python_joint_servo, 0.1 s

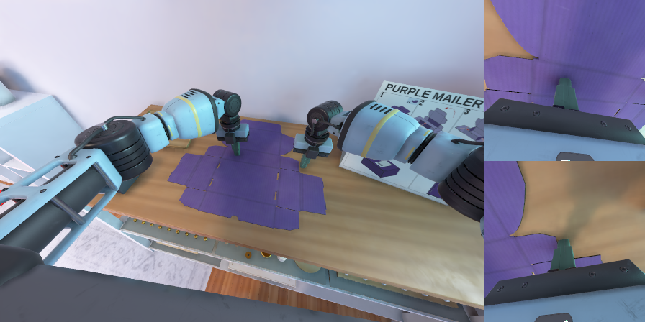R joints 114 23 -95 66 -92 81 -131, 627 -168 12, 0 0 -100, -10 -99 0, 0. L joints 110 10 -86 47 88 -82 31, 656 90 15, -2 -14 -99, -10 -99 14, 0. Torso joints 371. Base. Head 8 48. Camera 204 10 471, 66 9 -74, 13 -99 0
right.servo_j([1.992, 0.399, -1.665, 1.150, -1.599, 1.414, -2.283])
right.gripper.move(0.000)
left.servo_j([1.921, 0.176, -1.493, 0.829, 1.537, -1.425, 0.540])
left.gripper.move(0.000)
torso.move(0.371)
base.move(0.000, 0.000, 0.000)
head.move(0.132, 0.839)

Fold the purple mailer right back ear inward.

right.servo_j([1.989, 0.382, -1.664, 1.138, -1.599, 1.411, -2.279])
left.servo_j([1.916, 0.173, -1.494, 0.819, 1.538, -1.424, 0.534])
